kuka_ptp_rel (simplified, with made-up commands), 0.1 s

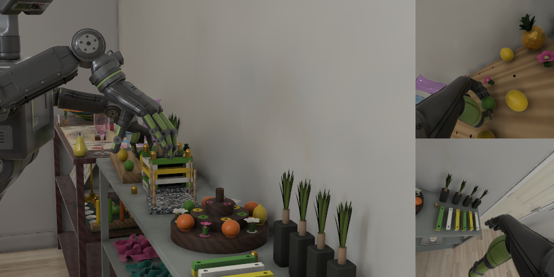R joints 78 86 -52 109 -103 84 -147, 431 -452 319, 0 0 -100, 98 -22 0, 96, tips 15 -12 123, 21 106 124, 4 106 125, -13 107 122, -28 104 102. L joints 115 119 -127 107 39 -51 47, 283 645 67, -2 15 -99, -75 -66 -8, 26, tips 15 -27 124, 24 -68 125, 6 -68 125, -10 -40 64, -21 -39 58. Torso joints 424. Base. Camera 584 -1655 580, -2 98 -19, 100 2 1

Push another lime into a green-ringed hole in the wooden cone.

L: GRIP(11.3)
L: SET_thumb({thumb_x 0.2, thumb_y -3.0, thumb_z -1.3})
L: SET_index({index_x 0.6, index_y 3.6, index_z 0.2})
L: SET_middle({middle_x -0.8, middle_y 2.8, middle_z 0.2})
L: SET_ring({ring_x 0.0, ring_y 0.0, ring_z -1.2})
L: SET_little({little_x 0.5, little_y 0.0, little_z -1.8})
